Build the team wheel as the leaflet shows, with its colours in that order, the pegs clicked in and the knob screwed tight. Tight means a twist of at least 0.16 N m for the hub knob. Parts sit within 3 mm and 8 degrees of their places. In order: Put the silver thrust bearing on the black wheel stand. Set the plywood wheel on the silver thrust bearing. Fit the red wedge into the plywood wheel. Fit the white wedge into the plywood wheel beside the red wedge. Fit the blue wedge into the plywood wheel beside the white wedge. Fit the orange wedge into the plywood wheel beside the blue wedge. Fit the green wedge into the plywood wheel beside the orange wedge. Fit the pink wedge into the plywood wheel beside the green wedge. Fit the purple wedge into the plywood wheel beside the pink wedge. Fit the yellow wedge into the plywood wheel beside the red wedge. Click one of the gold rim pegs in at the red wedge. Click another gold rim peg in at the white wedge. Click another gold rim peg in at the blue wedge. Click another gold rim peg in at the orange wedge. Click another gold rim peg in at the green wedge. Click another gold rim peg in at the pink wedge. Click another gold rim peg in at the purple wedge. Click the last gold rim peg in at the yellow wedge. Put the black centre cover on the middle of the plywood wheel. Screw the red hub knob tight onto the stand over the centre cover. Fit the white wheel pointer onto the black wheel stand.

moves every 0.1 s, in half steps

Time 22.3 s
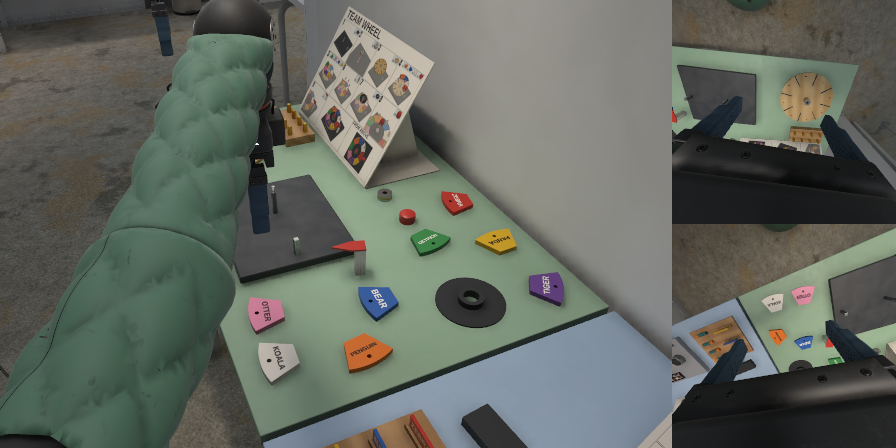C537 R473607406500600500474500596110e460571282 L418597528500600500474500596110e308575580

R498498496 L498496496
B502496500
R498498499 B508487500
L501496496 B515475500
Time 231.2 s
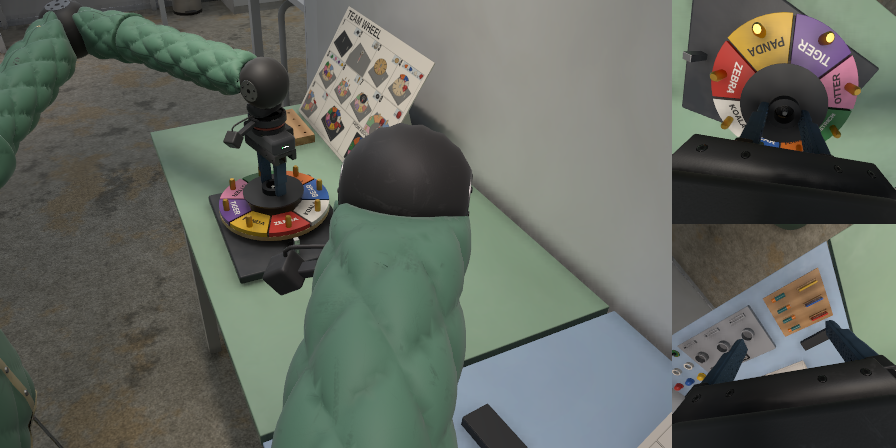C537 R511607330500600500485500599110e478583213 L469656489500600500441500580043e359597552

L498504499
L498502499
L498504499
hold
hold
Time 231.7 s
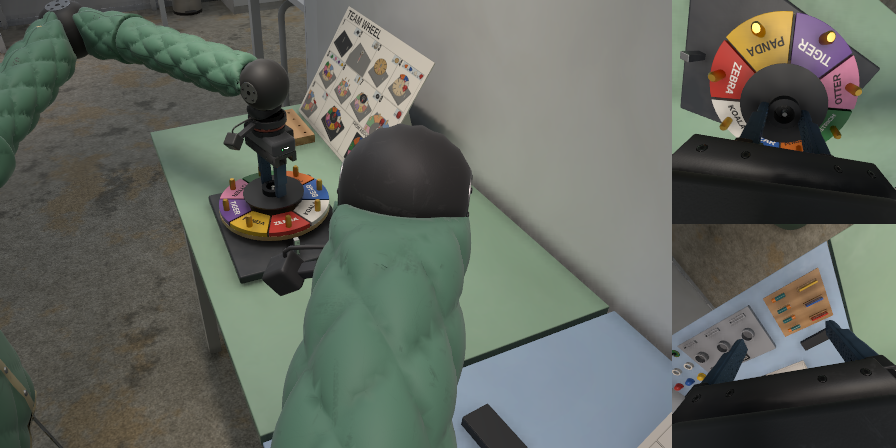C537 R511607330500600500485500599110e478583213 L469657489500600501441500580043e359597552

L498502499
L500500500
hold
L498498499
hold
L496498499
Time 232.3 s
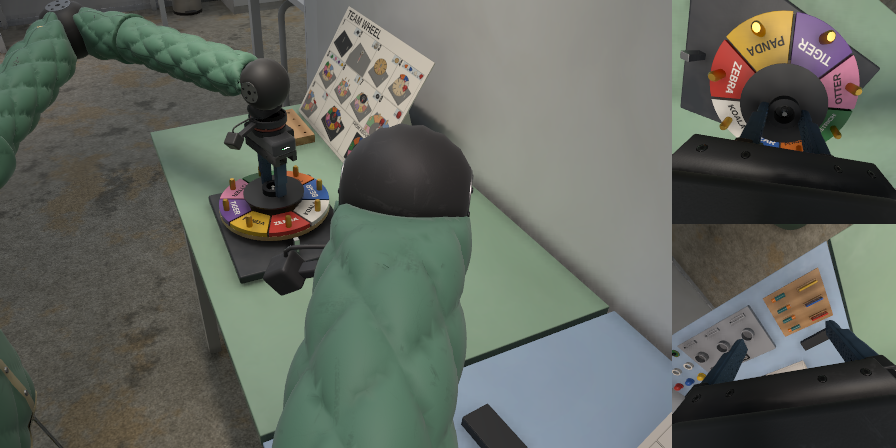C537 R511607330500600500485500599110e478583213 L469657490500600500441500580043e359597552

hold
L497498498
L498496496
L499496494
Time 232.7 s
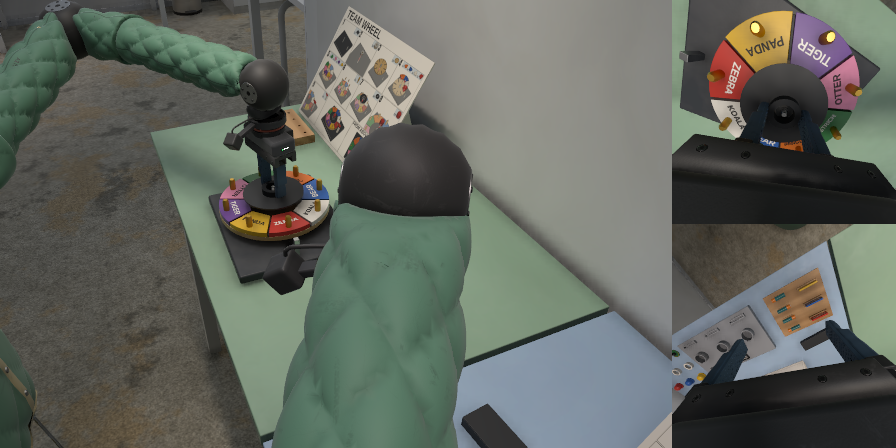C537 R511607331500600500485500599110e478583213 L469657490500600500441500580043e358598552

hold
L500496497
hold
L501498498
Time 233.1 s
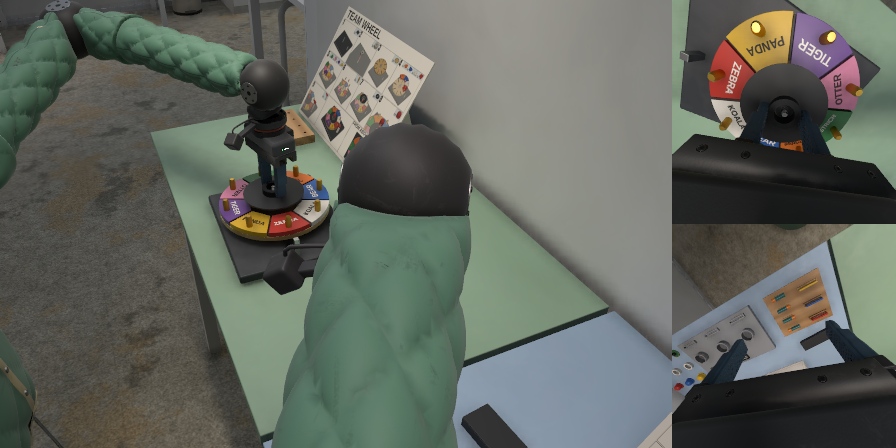C537 R511607331500600500485500599110e478583213 L469657490500600500441500580043e359598552

L498500499
L497502498
L497502498
hold
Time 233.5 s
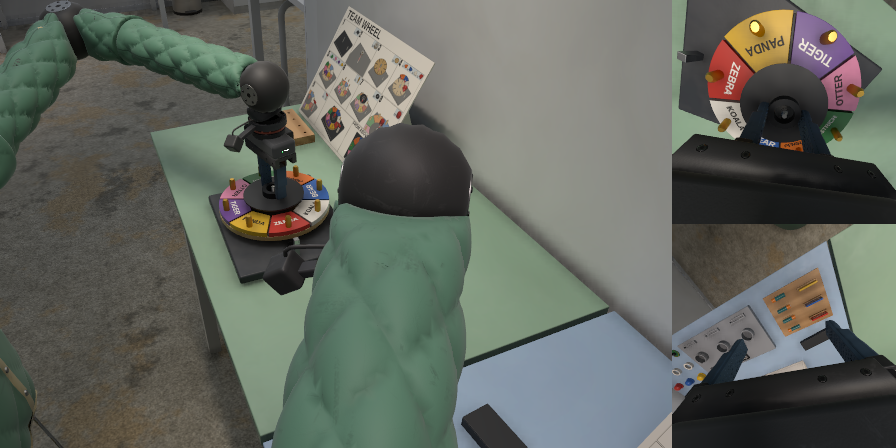C537 R511607330500600500485500599110e478583213 L469658490500600500441500580043e359598552

hold
L500498497
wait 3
L498500499
L498504499
L498510496
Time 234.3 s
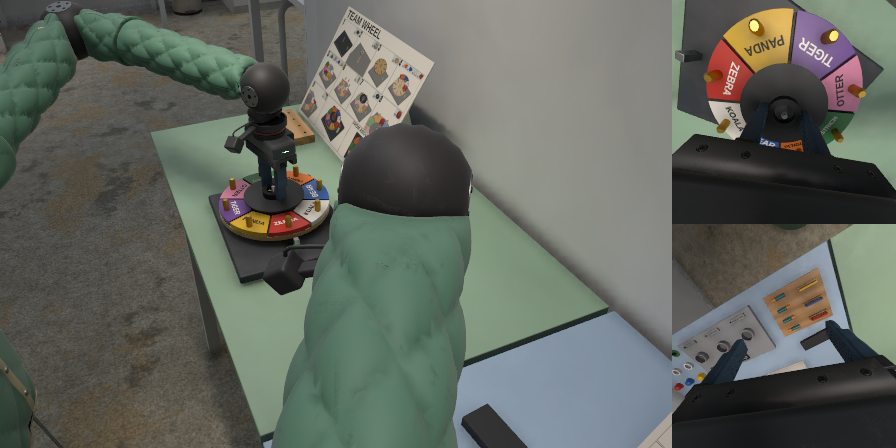C537 R511607330500600500485500599110e478583213 L469659490500600500441500580043e359598552

L498510496
L500508497
L498502499
hold
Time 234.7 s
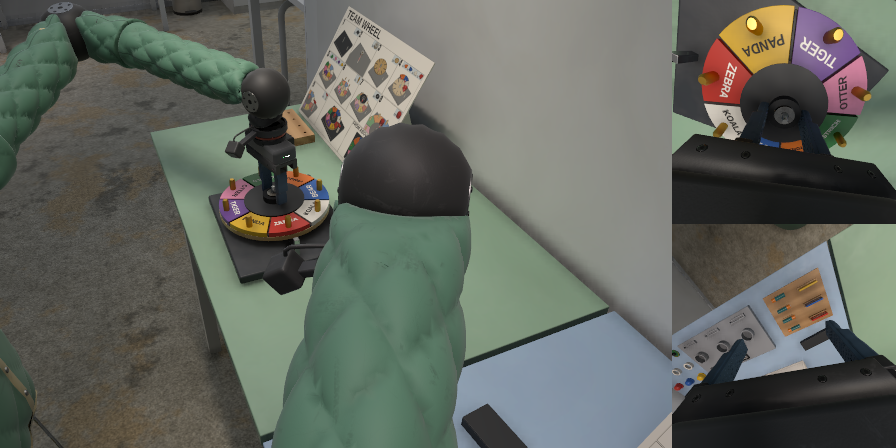C537 R511607330500600500485500599110e478583213 L469661490500600500441500580043e359599552

hold
L500498497500500500517
hold
hold
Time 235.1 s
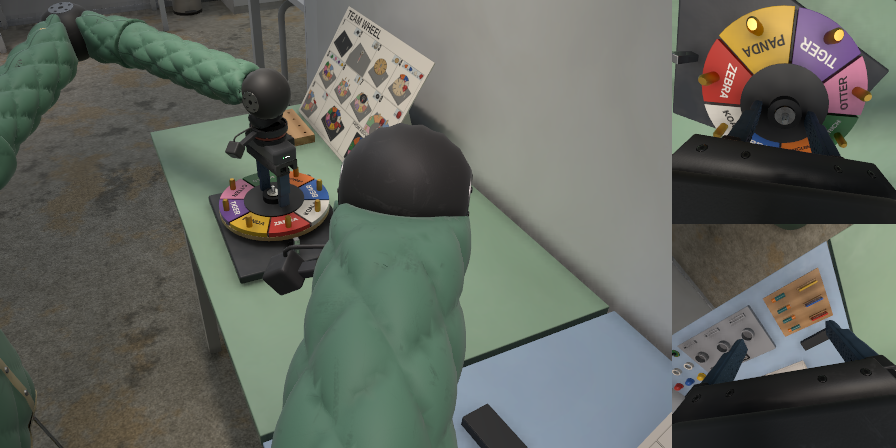C537 R511607330500600500485500599110e478583213 L469661489500600500441500580060e359599552

hold
L498490499
L498480499
L516464499e522476494
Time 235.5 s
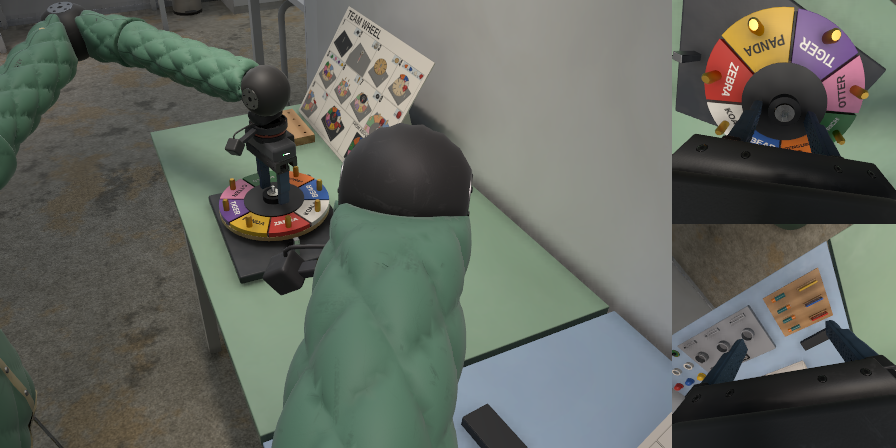C537 R511607330500600500485500599110e478583213 L469659489500600500441500580060e359599552

L547448498500496500500
L588448497500494500500
L619472495500492500500e617450471
L639492495500490500500e633454463
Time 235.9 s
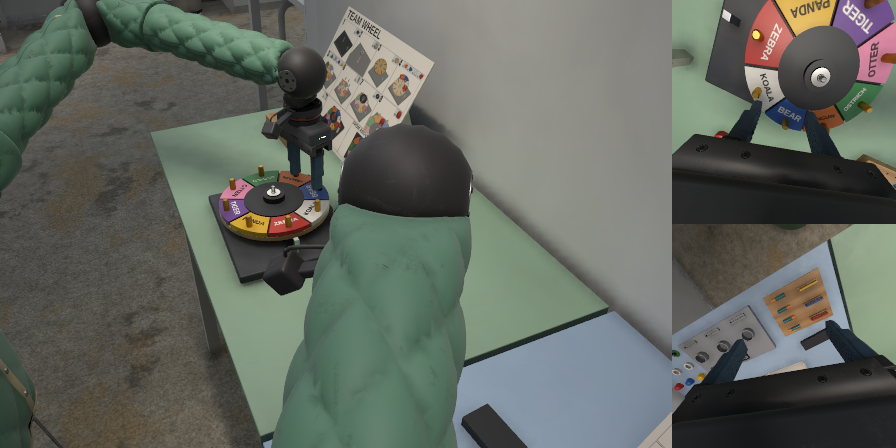C537 R511607330500600500485500599110e478583213 L489651489500600500437500578060e373590548

L646502496500488500500e639460455
L641508497501490498500e635476452
L638514497501490498500e632490449
L632522498500490497500e630500445
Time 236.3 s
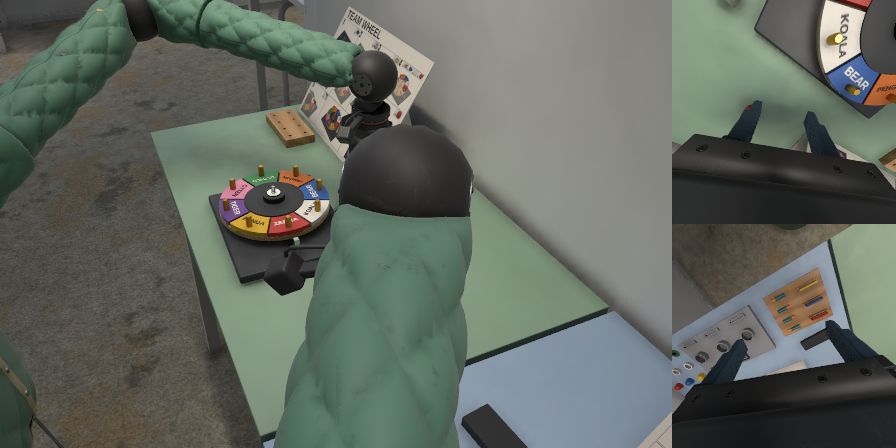C537 R512607330500600500485500599110e478583213 L518654489499600500431499572060e400584539

L620534498500492497500e616510447
L593540500502494497500
L558542499
L529532502500498497500
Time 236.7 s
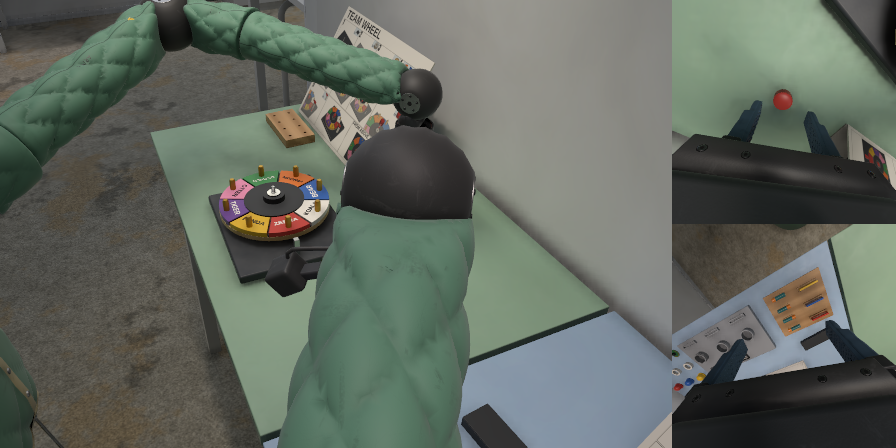C537 R512607330500600500485500599110e477583213 L536663489499600500429500570060e417586531

L509520502
L500506503
L497502500
hold
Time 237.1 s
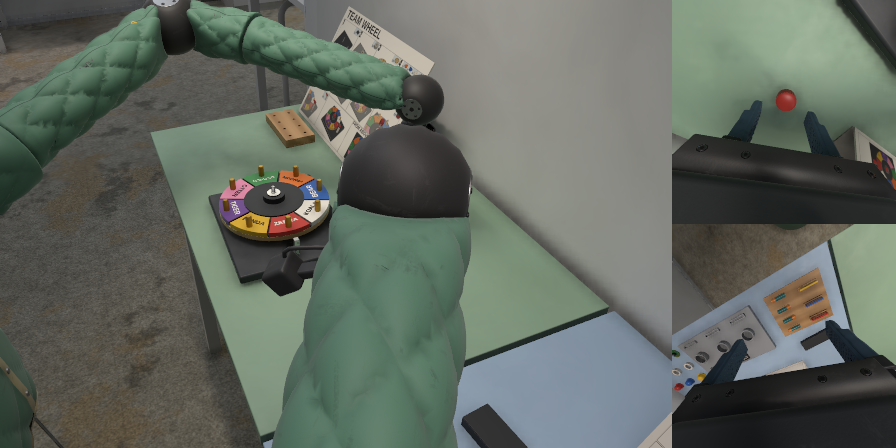C537 R511607330500600500485500599110e477583213 L537664489500600500428500570060e418587531

hold
hold
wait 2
L496498502
hold
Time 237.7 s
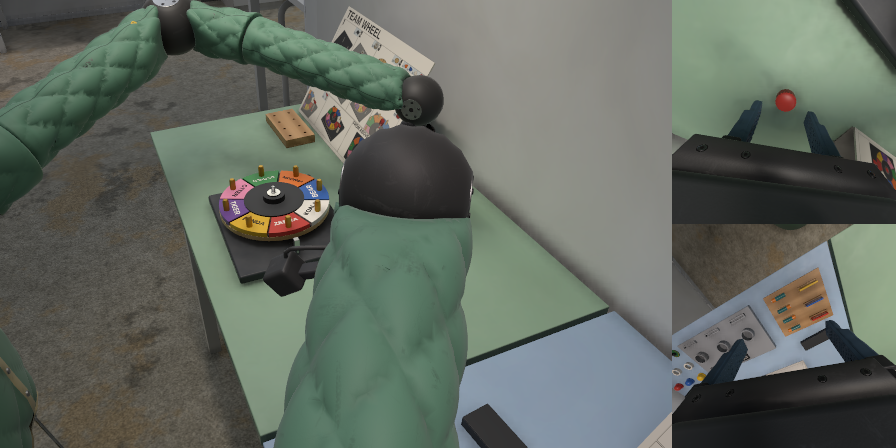C537 R512607330500600500485500599110e477583213 L536665489500600500428500570060e418587531

hold
hold
L496502499500500500490
L494512501
L492524501
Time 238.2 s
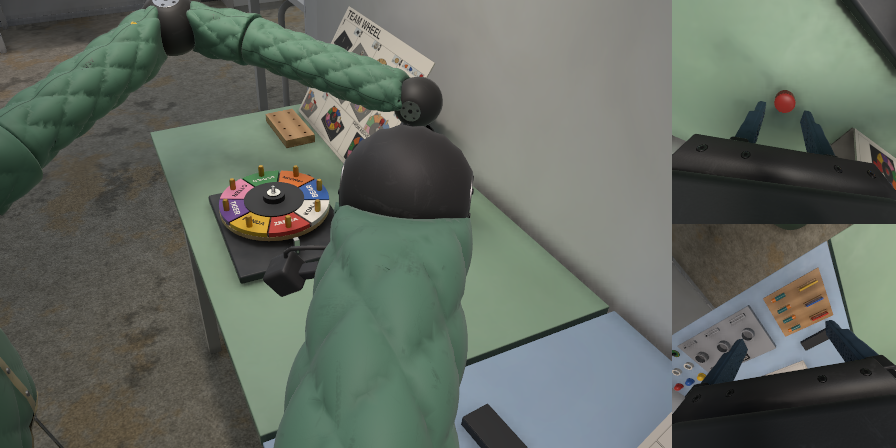C537 R511607330500600500485500599110e477583213 L536666489500600500428500570050e418588531

L493532500e516514495
L494532501
L497528500
L497518500
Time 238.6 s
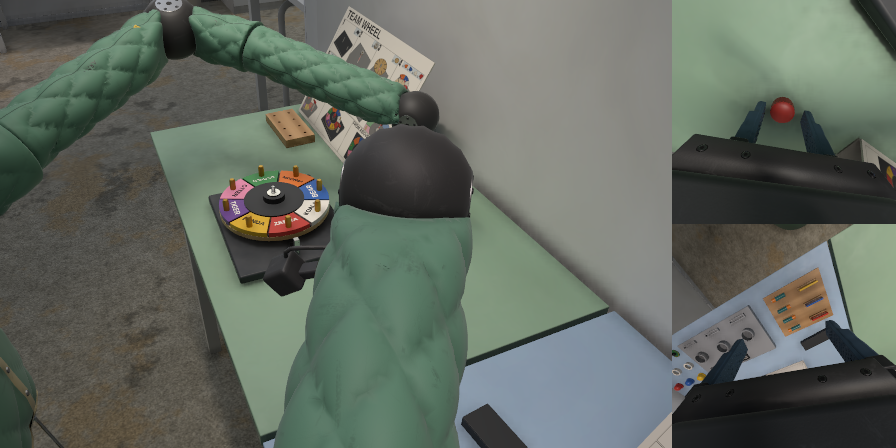C537 R512607330500600500485500599110e477583213 L535673489500600500428500570050e418590532

L498508499
hold
hold
hold
hold
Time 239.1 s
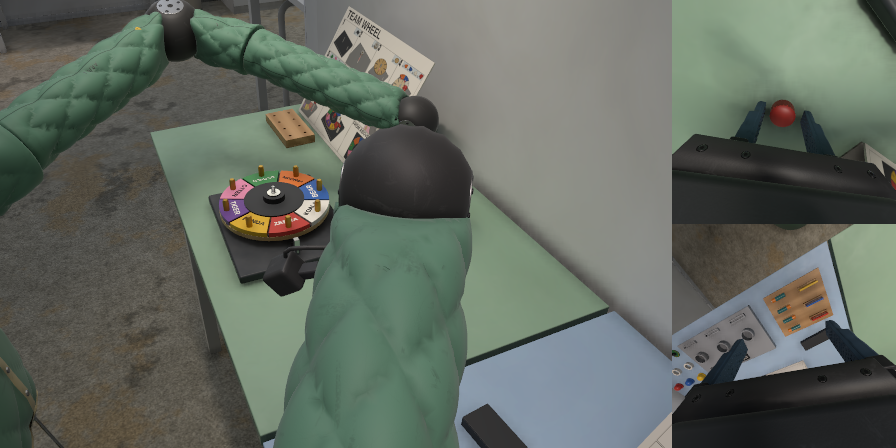C537 R511607330500600500485500599110e477583213 L535674489500600500428500570050e418591532

L497496500500500500460
L497496500500500500460
L497496500500500500460
L500498500500500500490
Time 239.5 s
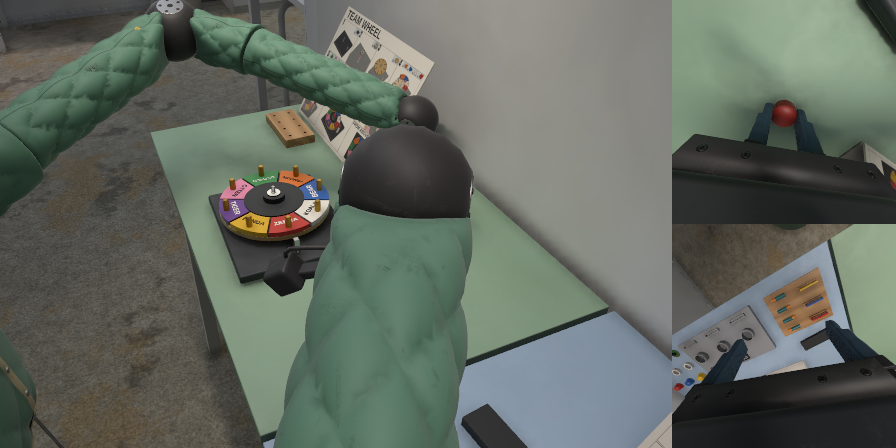C537 R511607330500600500485500599110e477583213 L535674489500600500428500570031e418591532

L500496500500500500490
L497486500500498500490
L493470500500494500500
L476436499501476498500e487474500
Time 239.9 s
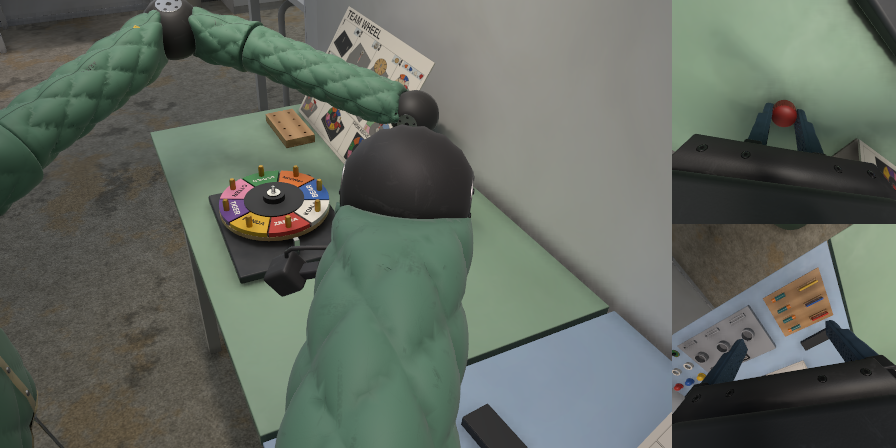C537 R512607330500600500485500599110e477583213 L535671489500600500426500567031e418590532

L450410500500454500500e464458508
L412404501500436500500
L382424500499424502500
L366448501499418502500e401484538
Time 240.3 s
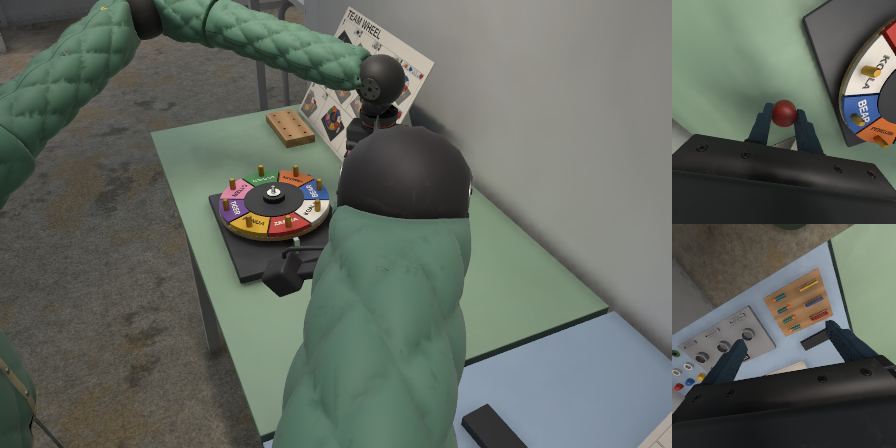C537 R511607330500600500485500599110e477583213 L516654489501600500403501526031e402582538

L358464502499414502500e394492537
L356474501499414502500e389506536
L353480501499416502500e389520534
L364486500499430502500e398528528
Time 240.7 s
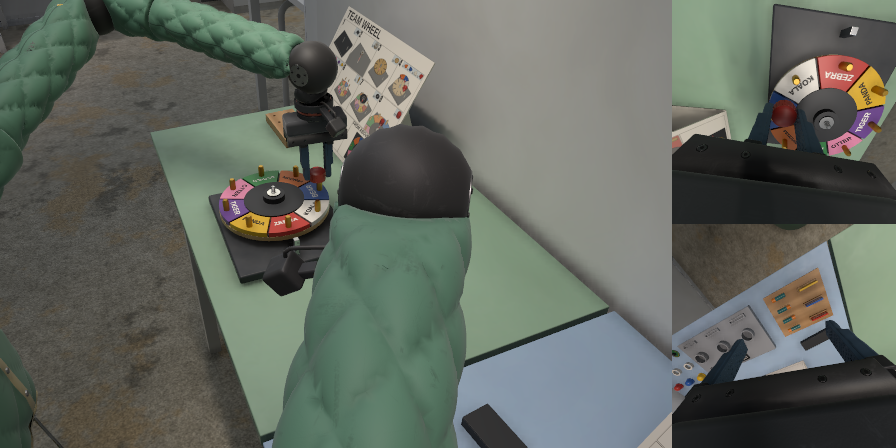C537 R511607330500600500485500599110e477583213 L487649489501600500406501467031e377583546

L377494500500442503500e409532524
L406504499500462503500e431532518
L433510499500478503500e456528512
L464512498e480516507
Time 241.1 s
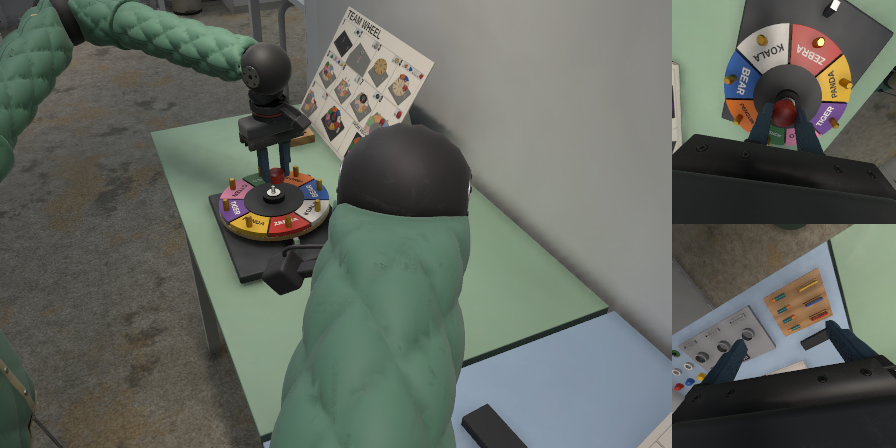C537 R511607330500600500485500599110e478583213 L469650490501600500416501445031e359590550

L484508498
hold
L498498499500500500500
hold
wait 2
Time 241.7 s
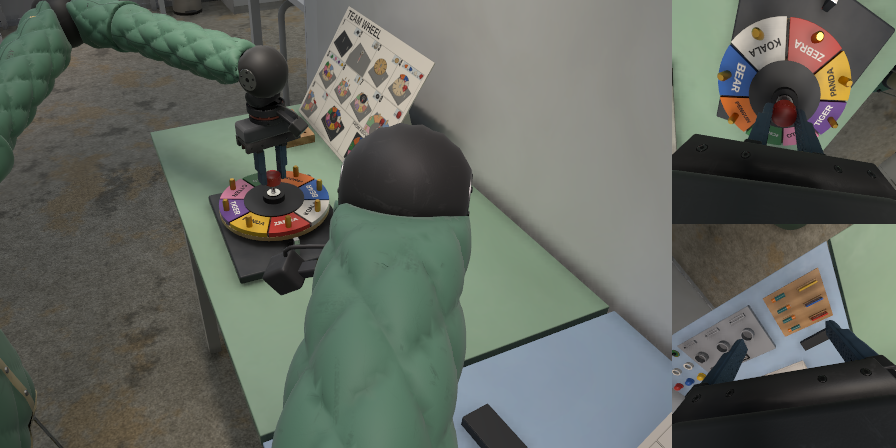C537 R511607331500600500485500599110e478583213 L468651490500600500416500445031e358591550

hold
L501498496
hold
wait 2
L497500498
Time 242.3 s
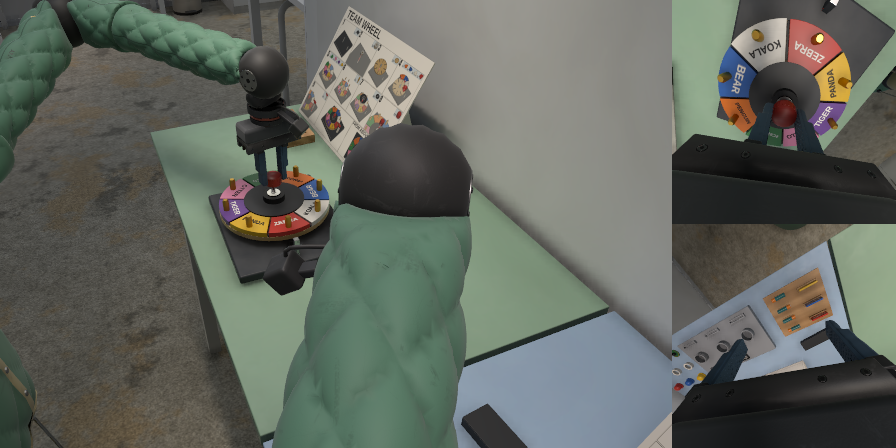C537 R511607330500600500485500599110e478583213 L469651489500600500416500445031e358591550

L496504499
L496508499
L498508499
L500508497
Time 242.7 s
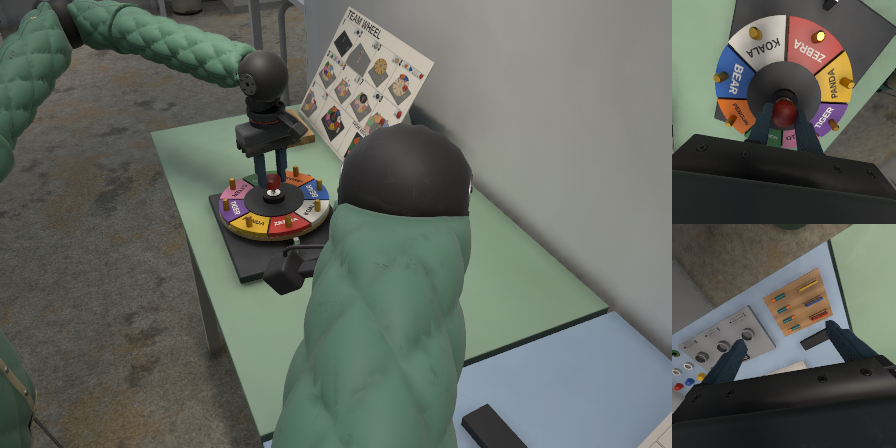C537 R511607330500600500485500599110e478583213 L468653489500600500416500445031e358592551

L500508497
L498508499
L498506499
Le512510501
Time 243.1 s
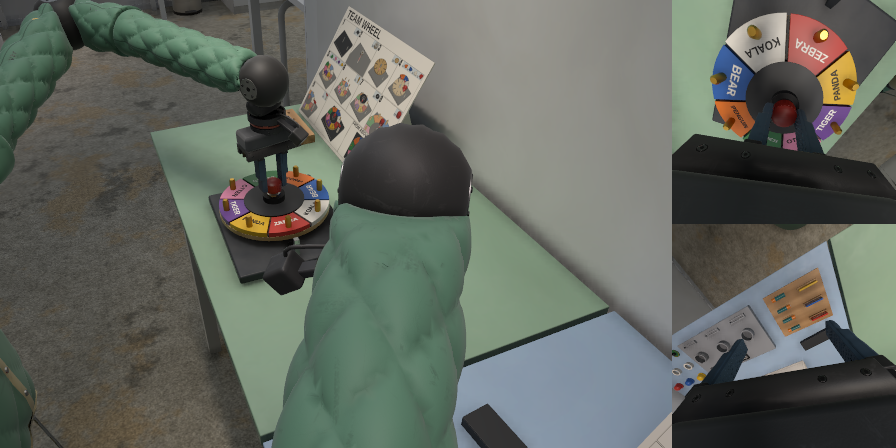C537 R511607331500600500485500599110e478583213 L468655490500600500416500445031e358592551

hold
hold
hold
L500500497500544500500
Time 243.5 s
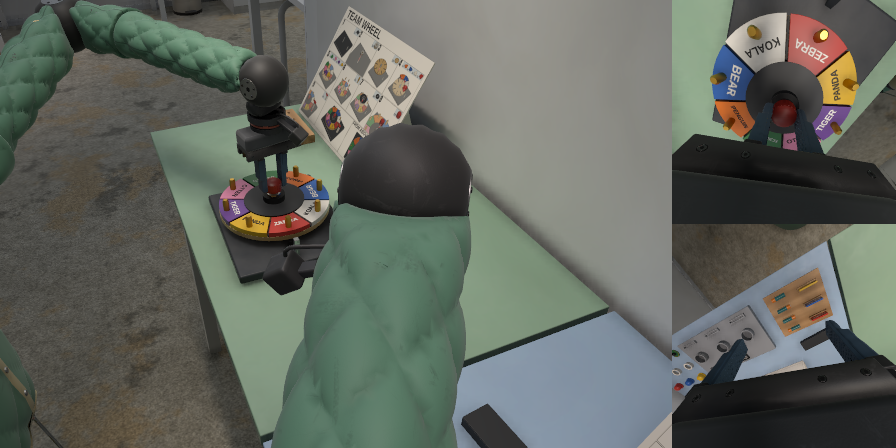C537 R511607330500600500485500599110e478583213 L468655490500600500416500445031e358594551

L500500497500588500500e510500500
L500500497500612500500
L500502497500612500500e511498498
L500502497500614500500
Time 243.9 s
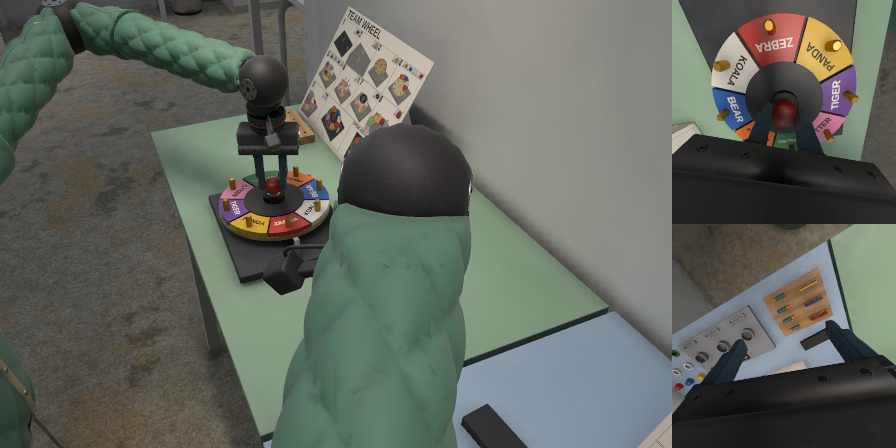C537 R511607330500600500485500599110e478583213 L468655490500600500401500512031e358595551

L500502497500614500500
L500502497500614500500e513504500
L500502497500614500500
L500502497500614500500e514500498
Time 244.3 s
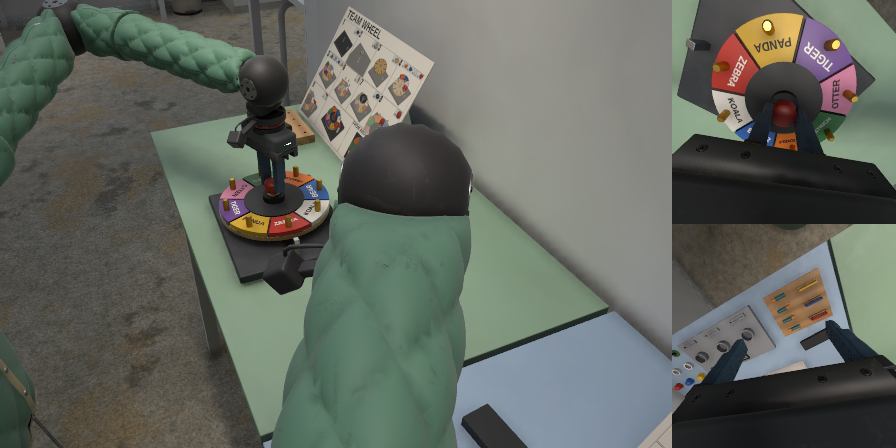C537 R511607331500600500485500599110e478583213 L469655489500600500439500580031e358596551

L500502497500614500500
L500502497500612500500e514500498
L500502497500612500500
L500502497500614500500
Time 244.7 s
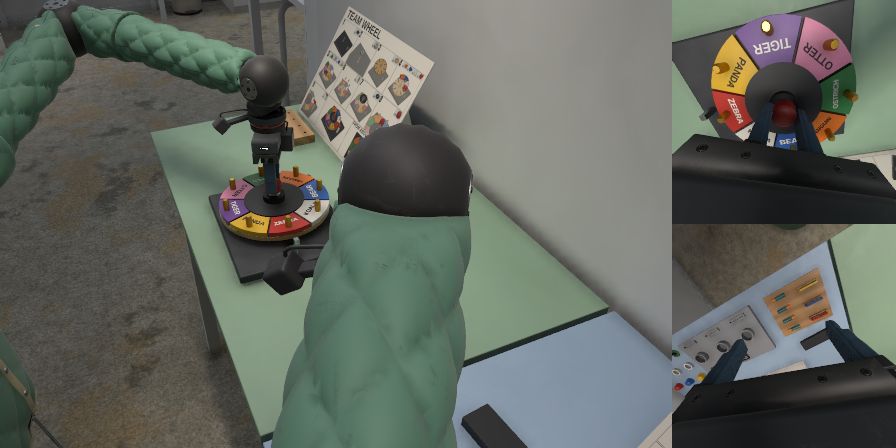C537 R511607330500600500485500599110e478583213 L469655489500600500515500599031e358597552

L500502497500616500500e514498498
L500502497501614498500
L500502497501614498500
L500502497500616500500e509506502
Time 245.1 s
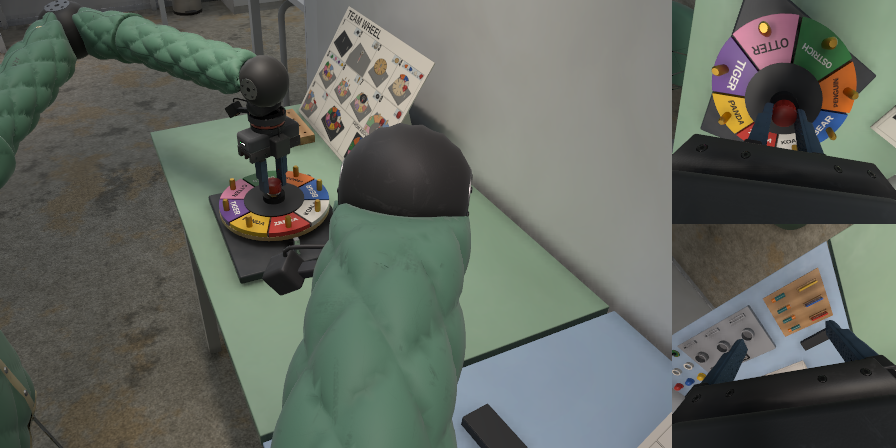C537 R511607330500600500485500599110e478583213 L469655489500600500582500557031e359598552

L500502497500612500500
L500502497501612498500e507500500
L500502497501612498500
L500502497500614500500
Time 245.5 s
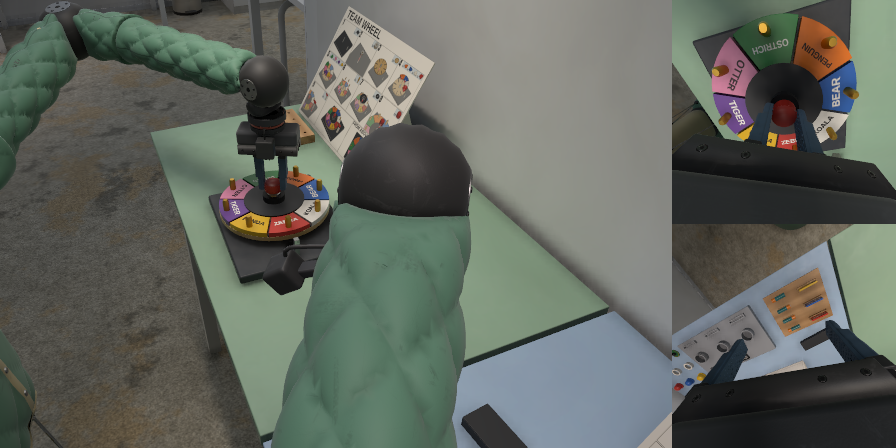C537 R511607330500600500485500599110e478583213 L468655489500600500598500482031e359599552

L500502497500614500500e510502500
L500502497500612500500
L500502497500614500500e510502500
L500502497500614500500
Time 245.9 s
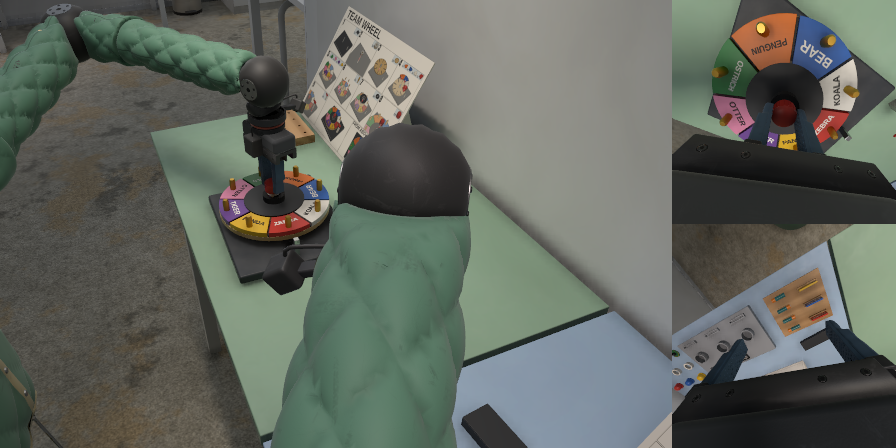C537 R511607330500600500485500599110e478583213 L468655489500600500555500416031e359600552

L500502497500614500500e506502502
L500502497498612499500
L500502497500608500500e507498500
L500502497500570500500
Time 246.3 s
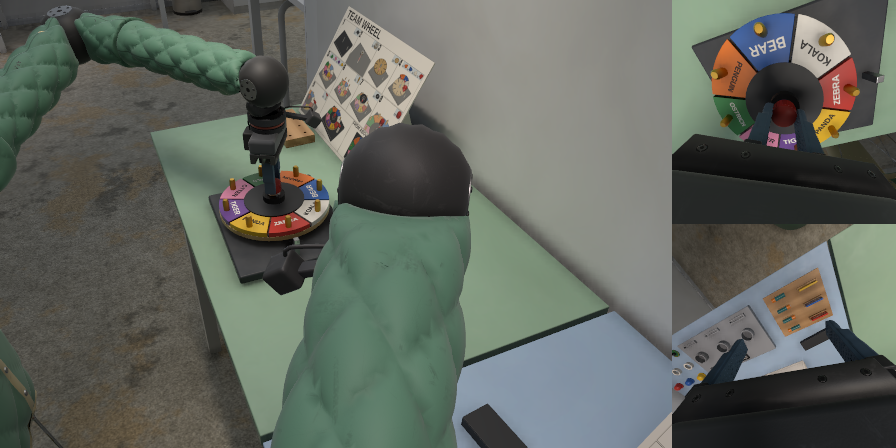C537 R511607330500600500485500599110e478583213 L468655489500600500478500402031e359600552

L500502497498528499500
hold
hold
L500502497500500500513
